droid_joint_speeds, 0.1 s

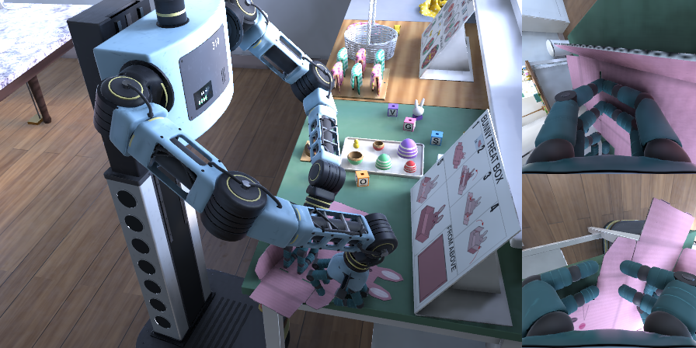R joints 66 20 -101 57 94 -82 -142, 438 -152 742, -41 -4 -91, -91 1 41, 23, tips 19 -19 109, 19 20 109, -19 20 109, -19 -21 109. L joints 42 22 -85 87 78 -41 -51, 342 -98 749, -13 -67 -73, 15 71 -69, 0, tips 19 -3 126, 19 -11 132, -19 -10 132, -19 -2 126. Torso joints 714. Base. Camera 647 -873 1648, -35 72 -60, 92 39 -7

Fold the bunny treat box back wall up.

[0.18, 0.07, -0.21, 0.22, 0.19, 0.05, 0.11, 0.79, 0.000, 0.000, 0.000, 0.000, 0.000, 0.000, 0.000, 0.000, 0.000, 0.000, 0.000, 0.000, 0.02, 0.02, 0.00, 0.06, -0.02, -0.01, 0.05, 1.00, 0.000, 0.000, 0.000, 0.000, 0.000, 0.000, 0.000, 0.000, 0.000, 0.000, 0.000, 0.000, -0.012, 0.000, 0.000, 0.00]
